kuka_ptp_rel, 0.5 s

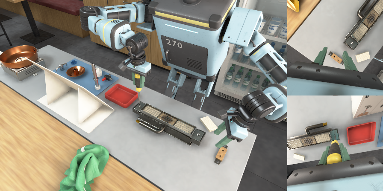R joints 120 27 -95 115 95 -85 -93, 405 -71 200, -1 0 -100, 1 -100 0, 29. L joints 50 61 -19 112 -99 91 -31, 458 344 153, 16 -34 -93, -90 -44 1, 51. Torso joints 439. Base. Camera 1005 387 802, -60 -43 -67, -57 82 -1

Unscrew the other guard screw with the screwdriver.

R: PTP_REL {A1 1.62, A2 -0.03, A3 -1.91, A4 -0.12, A5 1.06, A6 1.77, A7 63.08}
R: GRIP(0.3)
L: PTP_REL {A1 -0.10, A2 -0.01, A3 -0.03, A4 -0.03, A5 -0.04, A6 -0.06, A7 -0.04}
